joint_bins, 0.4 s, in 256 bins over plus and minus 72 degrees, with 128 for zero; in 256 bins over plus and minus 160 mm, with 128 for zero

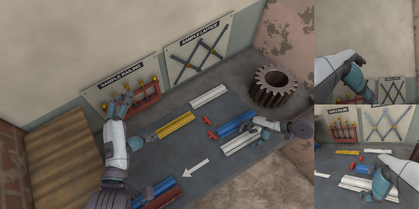R joints 26 62 -42 97 94 -29 3, 577 -298 52, -11 57 -82, 98 20 1, 43, tips 22 14 149, 22 101 150, 9 55 93. L joints 28 16 0 140 26 -67 40, 613 138 527, 62 -57 -54, -75 -23 -62, 119, tips 21 14 152, 30 -130 154, 6 -130 154. Torso joints 554. Camera 333 84 1017, 52 -1 -85, -28 -95 -16

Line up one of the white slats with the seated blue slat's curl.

127 126 129 125 131 129 123 92 128 128 128 128 128 128 128 128 128 128 128 128 128 128 128 128 255 128 128 128 128 128 128 128 128 128 128
